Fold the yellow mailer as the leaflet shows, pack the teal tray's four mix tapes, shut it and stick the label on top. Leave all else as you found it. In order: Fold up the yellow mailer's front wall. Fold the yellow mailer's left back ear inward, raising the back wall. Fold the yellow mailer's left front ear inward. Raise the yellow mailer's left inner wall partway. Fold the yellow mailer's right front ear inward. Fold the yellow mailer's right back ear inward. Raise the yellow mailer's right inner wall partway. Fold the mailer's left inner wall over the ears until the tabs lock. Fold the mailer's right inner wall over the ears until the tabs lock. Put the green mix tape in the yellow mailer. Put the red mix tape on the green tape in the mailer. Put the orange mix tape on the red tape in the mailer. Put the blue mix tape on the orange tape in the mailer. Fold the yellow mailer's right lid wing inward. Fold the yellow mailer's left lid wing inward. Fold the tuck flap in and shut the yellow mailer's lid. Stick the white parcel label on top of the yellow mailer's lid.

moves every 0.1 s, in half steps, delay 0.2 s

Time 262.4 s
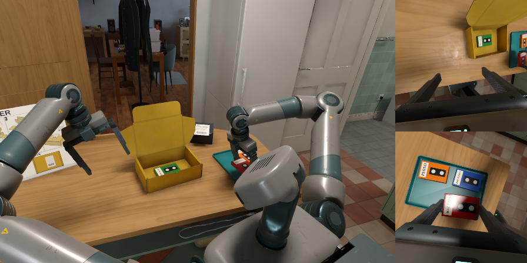C529 R558665470526595517556500417107e624592467 L432632425530594516584466542128e395606339

R339464505502402502500e394488506
R333476506502408502500e390500509
R328484509502414502500e384510509
R322490510500418502500e380518508
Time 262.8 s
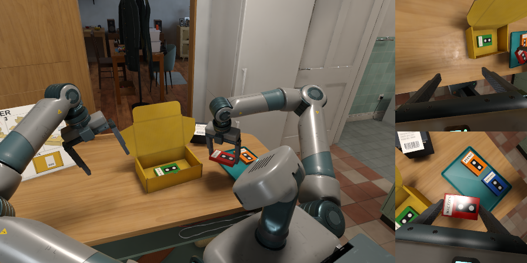C529 R533656471514595527591499458107e607587468 L432632425530594516584466542128e395606339

R320494510500420502500e380524506
R322498510500422502500e381532504
R330504509501426504500e387536501
R358532509501440504500
